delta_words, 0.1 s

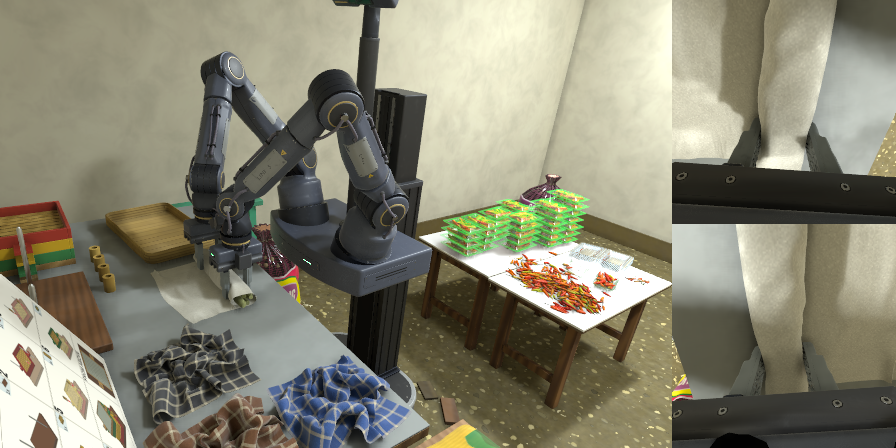R -283 588 1081, 0 100 0, -79 0 -62, 39. L -191 594 963, 0 100 0, 78 0 62, 42. Base. Camera 1390, 3 39 92, 100 -7 0

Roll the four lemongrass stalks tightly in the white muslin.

R left 1 tipaway 0 L right 0 tipaway 0 close 5 B500500500
